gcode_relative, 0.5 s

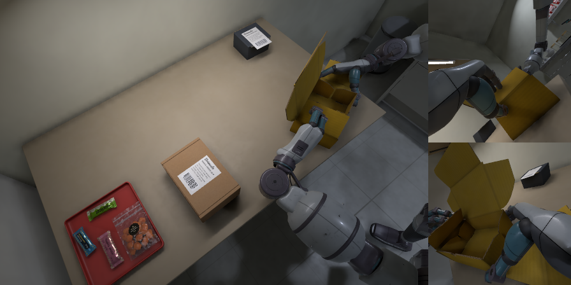R 702 -256 33, 7 87 -49, 100 -9 -1, 119, tips 21 -25 145, 30 143 144, 6 141 148. L 757 -54 102, 3 -89 -45, 26 44 -86, 50, tips 21 -21 154, 29 -91 154, 6 -91 154. Base. Camera 846 435 776, 22 -40 -89, -91 -41 -4

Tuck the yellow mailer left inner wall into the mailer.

T2 G91 G1 X-0.2 Y-1.2 Z-1.1 A3.2 B-0.6 C0.9 S46.3
T2 M100 (thumb) 0.3 -0.7 -0.3
T2 M100 (index) 1.0 -2.8 0.4
T2 M100 (middle) 0.0 0.0 -0.6
